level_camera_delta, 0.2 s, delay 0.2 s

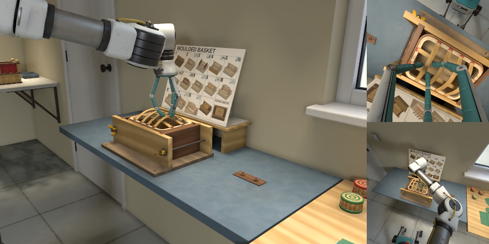R -56 318 1180, 4 100 -5, -64 6 77, 27, tips 0 -20 200, 17 10 199, -17 10 199. Base. Camera 483, 0 28 96, 100 0 0

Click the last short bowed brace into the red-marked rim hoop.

R509487489505499504500t500500500i500500500m500500500 B500500500
